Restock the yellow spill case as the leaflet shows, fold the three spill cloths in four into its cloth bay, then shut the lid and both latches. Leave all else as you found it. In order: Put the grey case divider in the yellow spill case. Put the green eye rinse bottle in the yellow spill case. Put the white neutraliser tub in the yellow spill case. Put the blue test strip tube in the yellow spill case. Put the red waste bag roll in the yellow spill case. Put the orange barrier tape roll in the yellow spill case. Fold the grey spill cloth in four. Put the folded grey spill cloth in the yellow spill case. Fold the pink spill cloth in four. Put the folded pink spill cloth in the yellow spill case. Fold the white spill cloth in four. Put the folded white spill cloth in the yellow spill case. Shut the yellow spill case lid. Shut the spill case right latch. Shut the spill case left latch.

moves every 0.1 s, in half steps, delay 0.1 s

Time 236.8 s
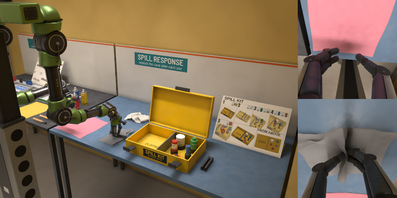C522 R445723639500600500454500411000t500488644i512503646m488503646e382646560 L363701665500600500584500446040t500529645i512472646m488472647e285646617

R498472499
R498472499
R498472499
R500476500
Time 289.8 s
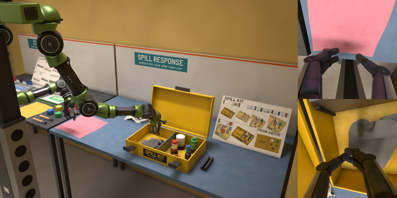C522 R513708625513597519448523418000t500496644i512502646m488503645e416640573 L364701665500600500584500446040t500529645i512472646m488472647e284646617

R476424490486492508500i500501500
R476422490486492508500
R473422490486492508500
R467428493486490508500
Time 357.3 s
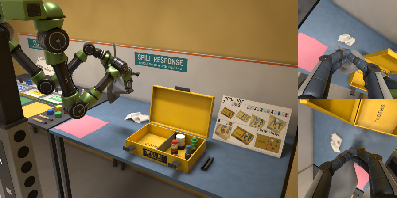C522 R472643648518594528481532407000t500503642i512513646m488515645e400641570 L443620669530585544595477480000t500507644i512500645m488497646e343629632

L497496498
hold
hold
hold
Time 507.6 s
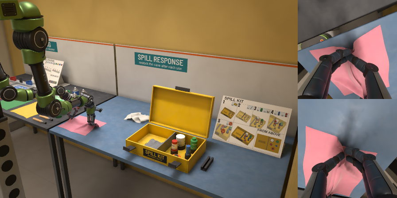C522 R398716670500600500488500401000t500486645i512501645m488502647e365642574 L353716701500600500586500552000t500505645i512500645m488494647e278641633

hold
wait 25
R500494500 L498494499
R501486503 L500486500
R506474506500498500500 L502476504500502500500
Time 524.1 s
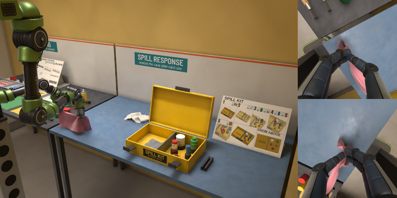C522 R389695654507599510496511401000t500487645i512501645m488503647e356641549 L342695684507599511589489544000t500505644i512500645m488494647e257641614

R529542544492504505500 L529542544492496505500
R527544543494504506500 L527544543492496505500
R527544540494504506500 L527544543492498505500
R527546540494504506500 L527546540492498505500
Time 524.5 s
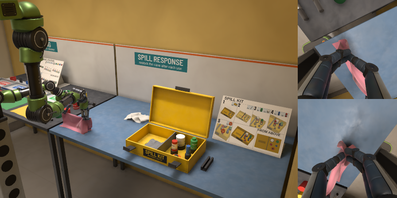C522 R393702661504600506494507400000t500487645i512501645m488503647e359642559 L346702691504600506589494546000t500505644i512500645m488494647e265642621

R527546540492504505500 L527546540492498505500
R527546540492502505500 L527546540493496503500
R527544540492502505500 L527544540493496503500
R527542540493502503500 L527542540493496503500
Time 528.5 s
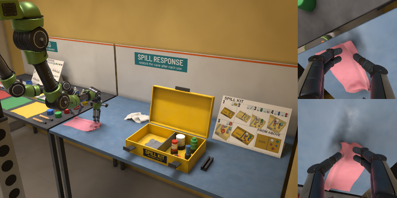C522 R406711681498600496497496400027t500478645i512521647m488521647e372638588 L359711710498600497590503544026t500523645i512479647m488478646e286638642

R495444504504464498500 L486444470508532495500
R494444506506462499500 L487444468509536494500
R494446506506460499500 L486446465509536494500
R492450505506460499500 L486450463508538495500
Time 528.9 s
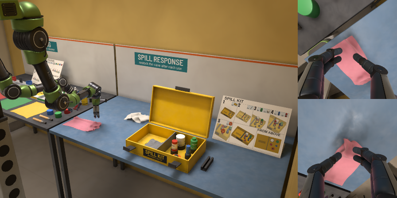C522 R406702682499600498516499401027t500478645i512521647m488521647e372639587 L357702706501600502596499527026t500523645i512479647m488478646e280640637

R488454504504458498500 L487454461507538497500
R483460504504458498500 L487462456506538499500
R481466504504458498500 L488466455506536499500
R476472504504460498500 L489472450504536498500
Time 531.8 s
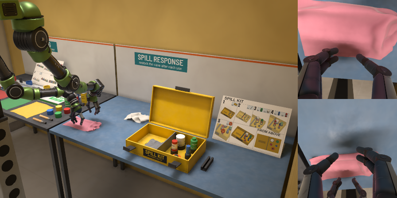C522 R393710705500600499583500445043t500469645i512530647m488529647e381621620 L371719677499600500584501446043t500530645i512470647m488471646e289639638

R486512500 L501530498
R489508498 L499524497
L500516500
R495502497 L498512499
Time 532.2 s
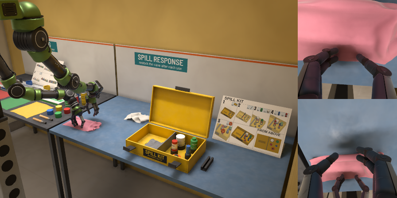C522 R391712706500600500584500446043t500469645i512530647m488529647e380620621 L371723676500600500584500446043t500530645i512470647m488471646e290638639

hold
Lt500501501
hold
hold
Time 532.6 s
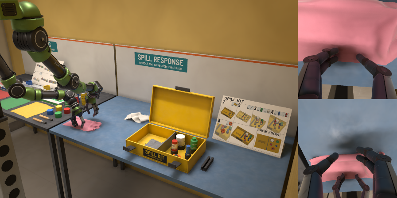C522 R391712705500600500584500446043t500469645i512530647m488529647e380620621 L371723677500600500584500446043t500530645i512470647m488471646e290638639

Lt500495500i500505500m500504500
hold
Lt500495500i500505500
Lt500495500i500505500m500504500
Lt500495500i500505500m500504500
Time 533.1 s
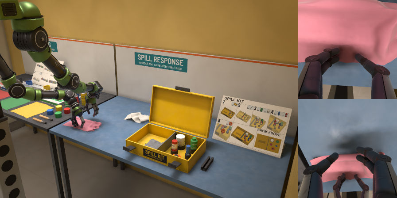C522 R391712705500600500584500445043t500469645i512530647m488529647e380620621 L372723677500600500584500446035t500526645i512474647m488474646e290638639

Li500505500
Lt500496500i500505500m500504501
Lt500496500i500505500
Lt500496500i500505500m500504500
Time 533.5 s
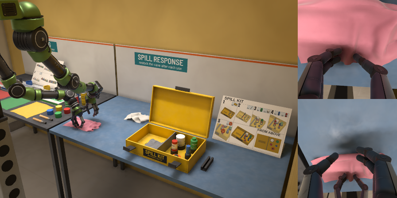C522 R391712705500600500584500445043t500469645i512530647m488529647e380620621 L372723677500600500584500446026t500522645i512479647m488478646e290638639

Lt500496500i500505500m500504500
Lt500496500i500505500m500504500
Lt500496501i500505500m500504501
Li500505500m500503501
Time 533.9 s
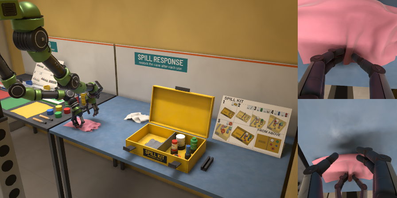C522 R391712705500600500584500445043t500469645i512530647m488529647e380620621 L372724677500600500584500446016t500517645i512484647m488483646e290638639

Lt500496500i500505500m500504500
Lt500495500i500505500m500505500
L497506498t500495500i500505500
Lt500498500i500506500m500505500
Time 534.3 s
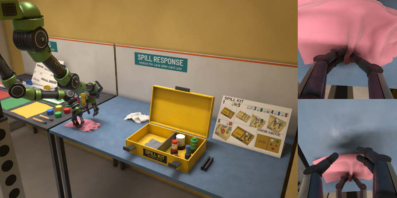C522 R391712705500600500584500445043t500469645i512530647m488529647e380620621 L372723677500600500584500446009t500513646i512488647m488486646e290638639

Lt500501500m500505500
Li500502499m500505500
Lm500505500
Lm500506500
Lt500499500
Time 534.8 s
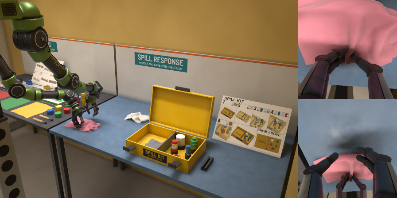C522 R391712705500600500584500445043t500469645i512530647m488529647e380620621 L371723677500600500584500446007t500515646i512490647m488491647e290638639

Lm500501500
Lt500491496i500507497m500506497
Lt500483492i500513494m500512494
Lt500478489i500517492m500516492
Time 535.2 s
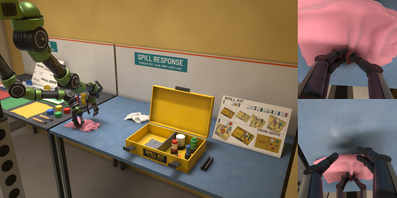C522 R391712705500600500584500445043t500469645i512530647m488529647e380620621 L372723677500600500584500446003t500513645i512492646m488494646e290638639

hold
Lt500482491
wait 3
R499500497 L497504498501502498500
R498500496 L496504495505502496500
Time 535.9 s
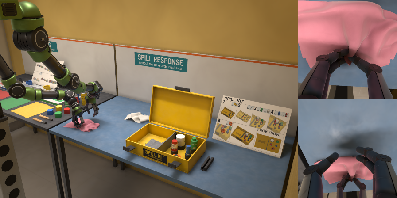C522 R391712705500600500584500445043t500469645i512530647m488529647e380620621 L372724677500600500584500446000t500510644i512495645m488495646e290638639

R494500494 L496502495511500493500
R492502490 L496500495516500489500
R490504486 L494498494522500488500
R486504481 L494496494525500483500
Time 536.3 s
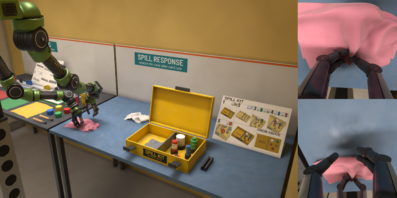C522 R390713704500600500584500445043t500469645i512530647m488529647e380621620 L371723677505600507584500445000t500510643i512496645m488495646e287639636

R481506474497500501500 L494496494528500482500
R475512465 L494496494528500482500
R472518459496500502500 L496496495527500484500
R472524459496500502500 L498498496523500486500
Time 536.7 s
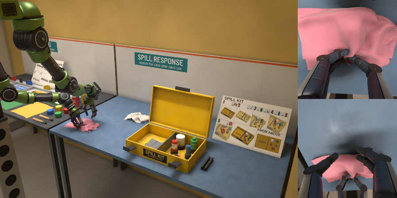C522 R387715700499600499584500445043t500469645i512530647m488529647e377625615 L371723676513597521584500445000t500509643i512496644m488495646e279641630

R477528465 L498498496516500489500
R484532473 L499498497513500491500
R490532482
R493532489 L498500499
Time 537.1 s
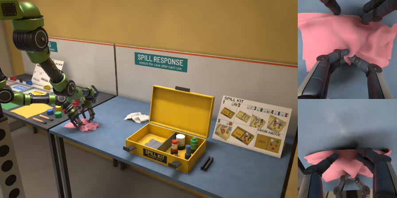C522 R384719695498600497584500445043t500469645i512530647m488529647e376627612 L371722676518594529584500446000t500509643i512496644m488495646e276642628

R497526493
R498522496
R499514497
R498510499
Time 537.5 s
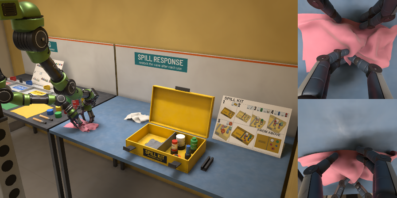C522 R384724695498600497584500445043t500469645i512530647m488529647e376626614 L371722676519594529584500446000t500509643i512496644m488495646e276642628

hold
hold
Rt500499500
hold
hold
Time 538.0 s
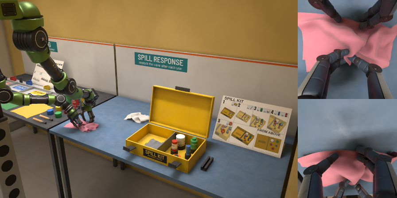C522 R384724695498600497584500445043t500470645i512530647m488530646e377625615 L371722676519594529584500446000t500509643i512496644m488495646e276642628

Rt500504500i500494499m500495500
Ri500495500
Ri500495500
Rt500504500i500495500m500495500
Rt500504500i500495500
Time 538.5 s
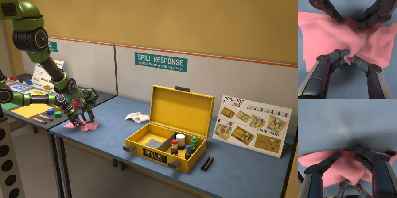C522 R383724695498600498584500445036t500473645i512525647m488526646e377625615 L371722676519594529584500446000t500509643i512496644m488495646e276642628

Ri500495500m500496500
Rt500504500i500495500m500496500
Ri500495500m500496500
Rt500504501i500495500m500496501
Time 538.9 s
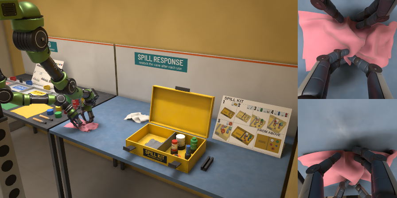C522 R384724695498600498584500445027t500477645i512520647m488521646e377625615 L371722676519594529584500446000t500509643i512496644m488495646e276642628

Ri500495500m500496501
Rt500504500i500495500m500496500
Rt500505500i500495500m500495500
Rt500505500i500495500m500495500
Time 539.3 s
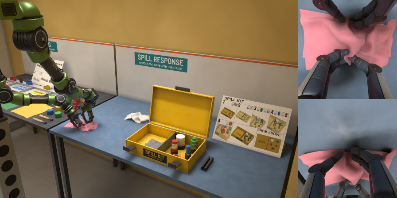C522 R383724695498600498584500445018t500480645i512514647m488517647e377625615 L371722676519594529584500446000t500509643i512496644m488495646e276642628

Rt500504500i500495500m500495500
Rt500504500i500495500m500495500
Rt500504500i500495500m500495500
Rt500504500i500495500m500495500
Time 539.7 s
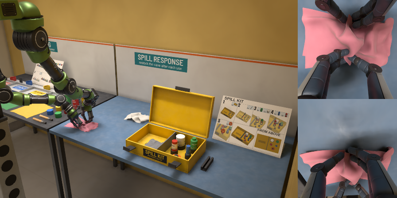C522 R384724695498600498584500445009t500485645i512509647m488513647e377625615 L371722676519594529584500446000t500509643i512496644m488495646e276642628

Rt500504500i500495500m500495500
Rt500504500i500494500m500495500
Rt500504501i500494500m500495500
Rt500499500m500494500
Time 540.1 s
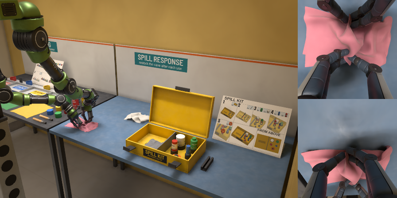C522 R384723695498600498584500445002t500488646i512505648m488509647e377625615 L371722676519594529584500446000t500509643i512496644m488495646e276642628

R499506494m500493500
Ri500495498m500492499
Rt500506498i500494497m500495498
Rt500515494i500488494m500491495
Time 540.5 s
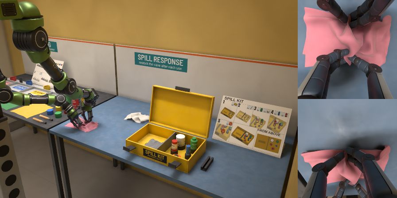C522 R384723695498600498584500445001t500485646i512503648m488505648e377625615 L371722676519594529584500446000t500509643i512496644m488495646e276642628

Rt500522490i500483491m500486492
Rt500524489i500482490m500483491
Rt500523489
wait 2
R499502494 L498496499
R499496494 L498490499497500501500
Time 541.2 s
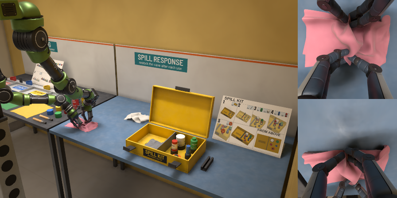C522 R384723695498600498584500445000t500487645i512502647m488506647e377625615 L371722676519594529584500446000t500509643i512496644m488495646e276642628

R500484496497500501500 L499480497
R499472497 L499470497497500501500
R500456500 L498460496496500502500
R500444500499500502500 L496452495
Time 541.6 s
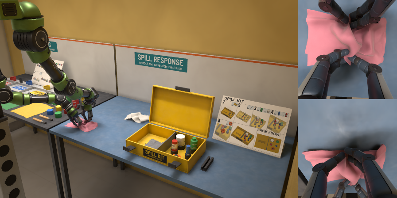C522 R384720695498600496584500445000t500487645i512502647m488506647e376627613 L371719676518594527584500446000t500509643i512496644m488495646e275642627

R500434500 L498440496495500504500
R500428500 L498432496495500504500
R502420501 L498422496495500504500
R500414500 L498416496495500504500
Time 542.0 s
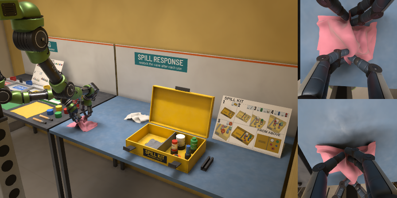C522 R384710695497600496584500445000t500487645i512502647m488506647e375629609 L370709676516595525584500445000t500509643i512496644m488495646e274642627

R500408500 L498412496495500504500
R501406498 L498410496495500504500
R499406497 L498408496495500504500
R498406499 L498408496495500504500
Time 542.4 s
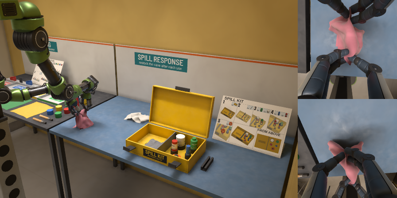C522 R384696696497600496584500445000t500487645i512502647m488506647e374631606 L370696675515596523584500445000t500509643i512496644m488495646e274642627

R498406499 L498408496
R498406499 L498408496496500502500
R499406497 L498406496
R499406497 L498408496
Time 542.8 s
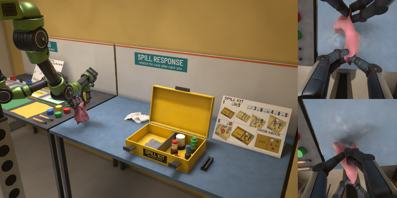C522 R384681696497600496584500445000t500487645i512502647m488506647e374631606 L370681675514597521584500445000t500509643i512496645m488495646e275642628

R499412497 L498414496
R498422499 L498422496
R498440499 L498438496
R498456499 L499456497
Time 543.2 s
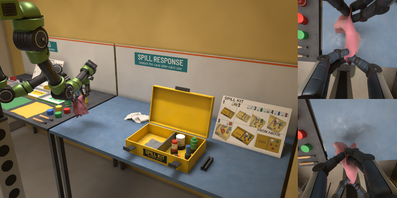C522 R384669695497600496584500445000t500487645i512502647m488506647e374631607 L370669675513597520584500445000t500509643i512496645m488495646e278641629

R498474499 L499474497
R498486499
hold
hold
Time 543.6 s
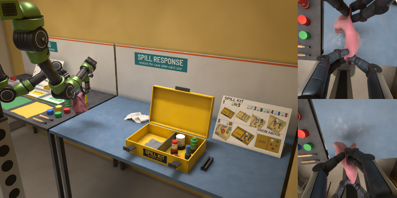C522 R384666695497600496584500445000t500487645i512502647m488506647e375630608 L370666674513597520584500445000t500509643i512496645m488495646e279641630

hold
hold
hold
B500497500
